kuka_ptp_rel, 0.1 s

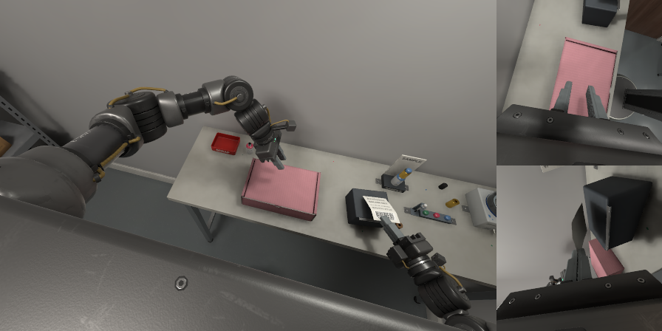R joints 19 61 -93 99 51 6 -34, 433 -321 140, 85 49 -19, -21 -3 -98, 0. L joints 62 18 -74 79 -65 -9 50, 539 17 175, 0 -50 -86, -100 0 0, 28. Torso joints 911. Base. Head 15 58. Camera 117 18 793, 52 14 -84, 26 -97 0

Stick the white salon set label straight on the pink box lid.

R: PTP_REL {A1 0.21, A2 -1.43, A3 -0.19, A4 1.36, A5 0.39, A6 -1.94, A7 -2.60}
R: GRIP(0.0)
L: PTP_REL {A1 0.07, A2 -0.05, A3 -0.12, A4 0.12, A5 -0.08, A6 -0.33, A7 0.14}
